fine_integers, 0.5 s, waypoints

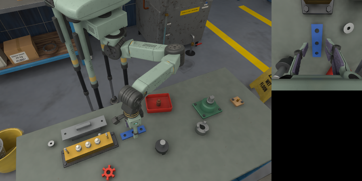R 635 -249 898, 0 0 -100, -93 36 0, 54. Base. Camera 958 -509 1670, -48 43 -77, 68 73 -2
63514,-24874,89755,-17780,25883,20,5411,0,0,0

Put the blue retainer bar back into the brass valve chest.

63490,-24863,87822,-17769,25890,25,5412,1,-4,0
